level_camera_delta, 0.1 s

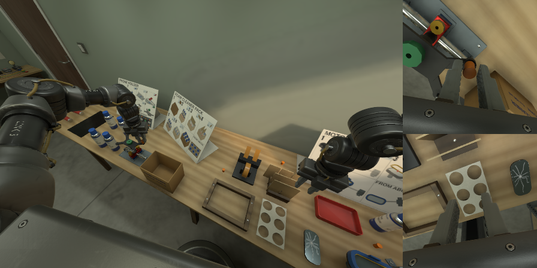R 372 485 206, 0 100 0, 83 0 -56, 31. L -338 578 518, 0 100 0, 100 0 5, 21. Base. Camera 726, 0 71 70, 100 0 0

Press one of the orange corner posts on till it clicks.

R500500500 L500500500500500500479 B500500500
